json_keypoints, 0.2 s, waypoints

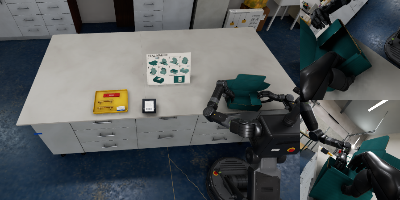R 460 -124 91, 15 79 -59, 12 58 80, 50, tips 15 12 124, 21 76 125, 4 77 125, -12 77 122, -28 79 109. L 502 124 22, 1 0 -100, 16 99 0, 3, tips 16 -39 122, 19 -57 124, 5 -57 124, -12 -58 120, -27 -60 108. Base. Camera -690 865 1466, 65 -2 -76, -3 -100 0
{"right": {"points": [442.0, -219.1, 162.6, 455.9, -144.7, 63.1, 464.2, -103.9, 119.5], "thumb": [14.8, 11.5, 124.2], "index": [21.2, 76.3, 125.3], "middle": [4.1, 77.1, 125.1], "ring": [-12.2, 76.8, 121.9], "little": [-27.6, 78.8, 109.1]}, "left": {"points": [501.1, 123.5, 142.2, 503.9, 135.3, 22.3, 500.2, 112.5, 22.2], "thumb": [15.7, -39.0, 122.0], "index": [19.1, -56.8, 123.6], "middle": [5.0, -57.3, 123.7], "ring": [-12.3, -58.1, 120.2], "little": [-26.8, -59.8, 108.5]}, "base": [0.0, 0.0, 0.000]}

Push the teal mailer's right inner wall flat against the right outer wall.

{"right": {"points": [443.2, -217.0, 163.5, 457.2, -141.4, 66.3, 464.7, -104.6, 115.9], "thumb": [15.9, 20.5, 124.2], "index": [21.2, 76.6, 125.3], "middle": [4.1, 79.2, 125.1], "ring": [-12.2, 74.1, 121.9], "little": [-27.6, 76.2, 109.1]}, "left": {"points": [501.6, 121.7, 131.3, 503.1, 132.4, 11.3, 500.0, 112.6, 11.2], "thumb": [19.8, -70.9, 104.7], "index": [19.4, -39.7, 116.4], "middle": [4.1, -48.9, 119.9], "ring": [-12.0, -56.7, 119.6], "little": [-26.8, -59.7, 108.5]}, "base": [0.1, 0.2, 0.000]}
